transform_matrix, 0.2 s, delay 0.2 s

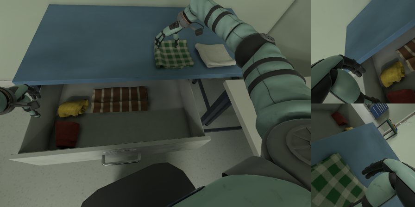R 646 -340 857, 8 -2 -100, 30 95 0, 72, tips 13 -3 104, 18 82 106, 3 81 105. L 500 197 874, 0 0 -100, -100 1 0, 58, tips 12 -4 104, 18 -75 106, 4 -75 105. Base. Head -24 50. Camera 159 -32 1295, 43 -26 -86, -40 -91 8
right matrix: -0.950 0.302 0.076 0.646 0.302 0.953 -0.020 -0.340 -0.079 0.005 -0.997 0.857; gripper: 0.072; thumb: 0.013 -0.003 0.104; index: 0.018 0.082 0.106; middle: 0.003 0.081 0.105
left matrix: -0.006 -1.000 0.003 0.500 -1.000 0.006 0.001 0.197 -0.001 -0.003 -1.000 0.874; gripper: 0.058; thumb: 0.012 -0.004 0.104; index: 0.018 -0.075 0.106; middle: 0.004 -0.075 0.105
base: 0.000 0.000 0.000
head: -0.419 0.873

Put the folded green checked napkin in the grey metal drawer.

right matrix: -0.949 0.304 0.079 0.650 0.303 0.953 -0.024 -0.342 -0.083 0.001 -0.997 0.840
left matrix: -0.006 -1.000 0.002 0.499 -1.000 0.006 0.001 0.197 -0.001 -0.002 -1.000 0.874; thumb: 0.012 -0.005 0.104; middle: 0.004 -0.075 0.106
